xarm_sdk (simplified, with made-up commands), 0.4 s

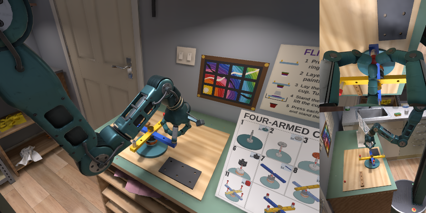R 463 21 109, -1 7 -100, -97 25 3, 10, tips 0 -11 134, 13 7 135, -12 7 134. Base. Camera 115 -361 547, 51 70 -50, 80 -59 -1
arm.set_servo_cartesian([462.8, 20.7, 109.5, 178.5, 3.9, -104.4])
arm.set_gripper_position(56)
arm.move_thumb(0.0, -11.1, 134.2)
arm.move_index(13.0, 7.5, 134.9)
arm.move_middle(-11.7, 6.7, 134.3)
base.move(0.0, 0.0, 0.0)

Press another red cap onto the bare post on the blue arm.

arm.set_servo_cartesian([458.9, 22.3, 111.4, 177.4, 3.4, -104.5])
arm.set_gripper_position(39)
arm.move_thumb(0.0, 6.7, 120.6)
arm.move_index(-12.3, -7.7, 111.7)
arm.move_middle(12.8, -7.3, 111.7)
